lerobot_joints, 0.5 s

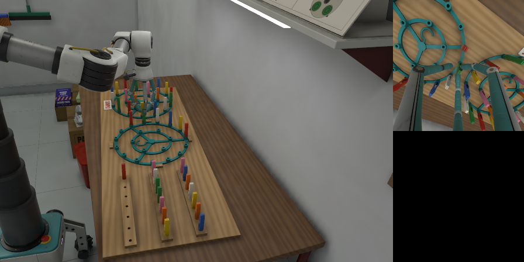R joints 73 9 -90 88 73 -89 -11, 551 92 86, 0 -3 -100, -2 100 -3, 23, tips 0 -23 200, 14 6 199, -14 6 199. Torso joints 490. Base. Camera 436 -1111 769, 24 81 -54, 97 -24 7
{"j1.pos": 72.9, "j2.pos": 8.9, "j3.pos": -89.9, "j4.pos": 88.2, "j5.pos": 72.6, "j6.pos": -88.8, "j7.pos": -11.5, "grip.pos": 13, "thumb_x.pos": 0.0, "thumb_y.pos": -23.5, "thumb_z.pos": 199.6, "index_x.pos": 14.0, "index_y.pos": 6.1, "index_z.pos": 198.9, "middle_x.pos": -13.6, "middle_y.pos": 5.9, "middle_z.pos": 199.0, "t1.pos": 490.0, "forward.pos": 0.0, "left.pos": 0.0, "turn_left.pos": 0.0}

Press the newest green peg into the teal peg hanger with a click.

{"j1.pos": 74.4, "j2.pos": 8.7, "j3.pos": -88.4, "j4.pos": 89.3, "j5.pos": 74.0, "j6.pos": -90.8, "j7.pos": -10.8, "grip.pos": 16, "thumb_x.pos": 0.0, "thumb_y.pos": -20.6, "thumb_z.pos": 199.9, "index_x.pos": 18.0, "index_y.pos": 10.1, "index_z.pos": 198.9, "middle_x.pos": -18.0, "middle_y.pos": 9.5, "middle_z.pos": 199.8, "t1.pos": 490.1, "forward.pos": 0.2, "left.pos": -0.1, "turn_left.pos": 0.0}
